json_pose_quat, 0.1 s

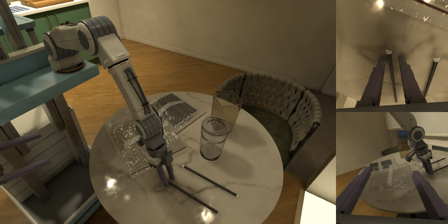R 567 -126 973, 34 94 -7, 89 -35 -29, 80. L 853 103 764, 31 0 -95, 0 100 0, 26. Camera 1072 -223 1411, -43 63 -64, 83 56 0
{"right": {"position": [0.567, -0.126, 0.973], "rotation": [0.468, -0.654, -0.327, -0.496], "gripper": 0.080}, "left": {"position": [0.853, 0.103, 0.764], "rotation": [0.156, 0.002, 0.988, 0.000], "gripper": 0.026}}

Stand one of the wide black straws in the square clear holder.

{"left": {"gripper": 0.013}}
